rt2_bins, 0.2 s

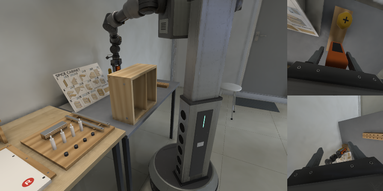R 582 -162 1248, 58 58 -58, -41 -40 -82, 80. L 599 399 909, 0 0 -100, 73 -69 0, 70. Base. Camera -813 539 1279, 88 -24 -40, -28 -96 -3

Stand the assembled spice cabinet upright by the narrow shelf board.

0 128 128 128 128 128 128 69 128 128 141 128 128 128 93 128 128 128
